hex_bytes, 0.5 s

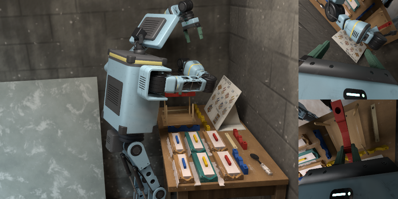R 182 666 2106, -14 99 2, 7 -1 100, 20. L 270 288 1998, 24 96 -15, -55 26 79, 110. Base. Camera 877, -2 32 95, 100 5 0

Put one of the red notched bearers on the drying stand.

90C9D587B8777F96A8FF4800800800800800800000800800800
